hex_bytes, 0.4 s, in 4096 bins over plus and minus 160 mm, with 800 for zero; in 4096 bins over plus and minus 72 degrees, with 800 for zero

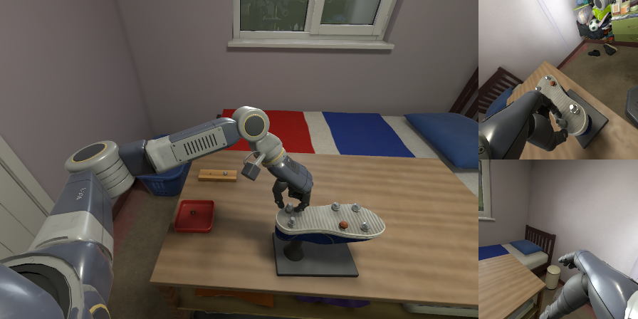R 565 263 -21, 15 79 60, 87 -39 30, 96, tips 15 -12 123, 21 106 124, 4 106 125, -13 107 122, -28 104 102. L 124 443 361, -1 100 0, -96 -1 27, 12, tips 15 -28 124, 16 -66 126, 6 -43 66, -10 -41 58, -22 -41 53. Base. Head 22 39. Camera 636, 0 63 77, 100 0 0

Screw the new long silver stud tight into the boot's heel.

8067F97FA8008008000008008008008008008008008008008008008008008008007FF8037FF8007FD3E8DD28008008007F37FE7FF801804835801803826800807822800800800800800
